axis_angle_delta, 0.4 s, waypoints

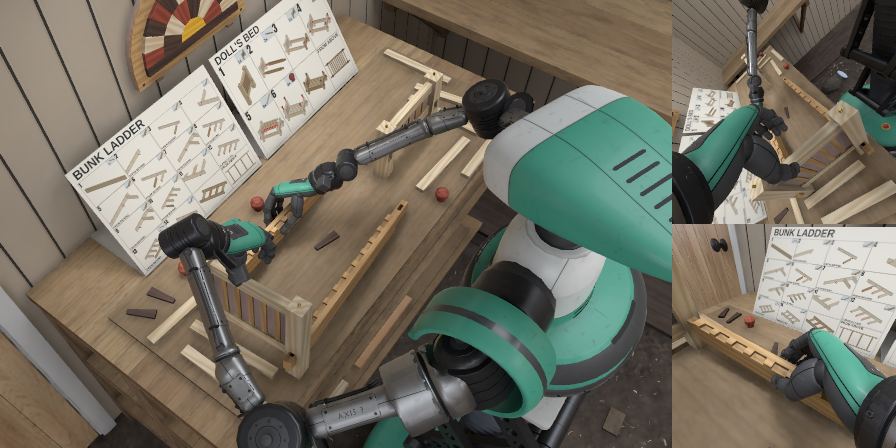R 581 -5 73, -3 59 -80, 96 23 13, 18, tips 17 29 124, 20 64 126, 3 60 126, -13 57 122, -28 56 109. L 454 204 284, 0 4 -100, 11 99 4, 55, tips 15 -12 124, 21 -82 125, 4 -82 125, -13 -82 121, -28 -84 109. Base. Camera -42 623 1320, 34 -47 -82, -81 -58 0

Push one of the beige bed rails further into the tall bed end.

right rotation: 0.97 0.23 -0.02 0.2; gripper: 2.4; thumb: 0.0 -0.4 0.1; index: 0.0 0.4 0.0; middle: 0.0 0.3 0.0; ring: 0.0 0.3 0.0; little: 0.0 0.3 0.0
left position: -0.1 0.0 -0.1; gripper: 5.5; thumb: 0.1 0.0 0.1; index: 0.0 0.1 0.0; middle: 0.0 0.0 0.0; ring: 0.0 0.0 0.0; little: 0.0 0.1 0.0
base: 0.0 0.0 0.0
